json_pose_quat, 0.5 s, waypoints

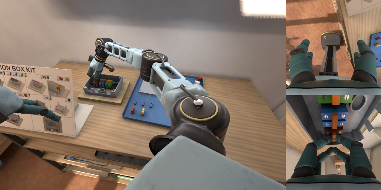R 658 -441 87, 43 24 -87, -36 93 8, 1, tips 18 -7 130, 19 11 132, -19 4 130, -19 -5 130. L 408 -53 266, 0 0 -100, 0 -100 0, 112, tips 19 66 131, 19 -66 131, -19 -66 131, -19 66 131. Base. Head -59 45. Camera 94 -71 543, 36 -61 -71, -86 -51 0
{"right": {"position": [0.658, -0.441, 0.087], "rotation": [0.242, -0.167, 0.952, 0.085], "gripper": 0.001, "thumb": [0.018, -0.007, 0.130], "index": [0.019, 0.011, 0.132], "middle": [-0.019, 0.004, 0.130], "ring": [-0.019, -0.005, 0.130]}, "left": {"position": [0.408, -0.053, 0.266], "rotation": [0.001, -1.000, 0.000, 0.001], "gripper": 0.112, "thumb": [0.019, 0.066, 0.131], "index": [0.019, -0.066, 0.131], "middle": [-0.019, -0.066, 0.131], "ring": [-0.019, 0.066, 0.131]}, "base": [0.000, 0.000, 0.000], "head": [-1.031, 0.786]}

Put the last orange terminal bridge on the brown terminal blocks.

{"right": {"position": [0.659, -0.441, 0.088], "rotation": [0.242, -0.168, 0.952, 0.084], "gripper": 0.000, "thumb": [0.018, 0.023, 0.110], "index": [0.020, -0.036, 0.089], "middle": [-0.019, -0.035, 0.093], "ring": [-0.019, 0.034, 0.094]}, "base": [-0.001, 0.000, 0.000]}
